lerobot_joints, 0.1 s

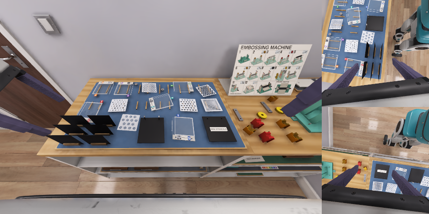R joints 13 123 10 118 -50 94 -151, 300 -368 1163, 0 0 -100, 0 100 0, 128. L joints 53 88 -32 116 -69 96 -44, 357 357 1072, 9 -29 -95, -97 -25 -1, 128. Torso joints 392. Base. Head 0 50. Camera 147 0 1356, 64 0 -77, 0 -100 0
{"right_j1.pos": 12.8, "right_j2.pos": 122.8, "right_j3.pos": 10.4, "right_j4.pos": 118.4, "right_j5.pos": -50.2, "right_j6.pos": 94.0, "right_j7.pos": -150.7, "right_grip.pos": 100, "left_j1.pos": 53.4, "left_j2.pos": 88.1, "left_j3.pos": -32.4, "left_j4.pos": 116.1, "left_j5.pos": -69.3, "left_j6.pos": 96.1, "left_j7.pos": -43.8, "left_grip.pos": 100, "t1.pos": 391.7, "forward.pos": 0.0, "left.pos": 0.0, "turn_left.pos": 0.0, "pan.pos": 0.0, "tilt.pos": 50.1}

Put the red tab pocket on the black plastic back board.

{"right_j1.pos": 12.9, "right_j2.pos": 123.0, "right_j3.pos": 10.2, "right_j4.pos": 118.4, "right_j5.pos": -50.1, "right_j6.pos": 93.8, "right_j7.pos": -151.0, "right_grip.pos": 100, "left_j1.pos": 74.6, "left_j2.pos": 84.5, "left_j3.pos": -54.1, "left_j4.pos": 115.1, "left_j5.pos": -70.6, "left_j6.pos": 96.7, "left_j7.pos": -34.4, "left_grip.pos": 100, "t1.pos": 391.2, "forward.pos": 0.0, "left.pos": 0.0, "turn_left.pos": 0.0, "pan.pos": 0.1, "tilt.pos": 50.0}
